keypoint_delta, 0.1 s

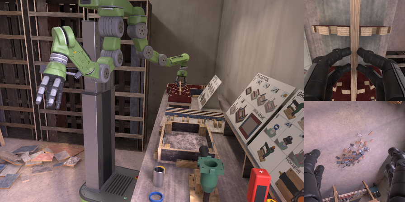R -357 233 733, -10 91 -41, 25 -38 -89, 126, tips 18 -74 147, 18 74 147, -18 74 147, -18 -74 147. L 284 400 1973, -7 100 0, -99 -7 13, 7, tips 19 11 145, 18 -12 146, -18 -12 146, -18 11 145. Base. Camera 571, 1 27 96, 100 -4 0

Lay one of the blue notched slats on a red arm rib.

R500500500500500500500500500t500500500i500500500m500500500r500500500 L500500500506501500492500502t500491496i500514494m500514494r500487495 B500500500
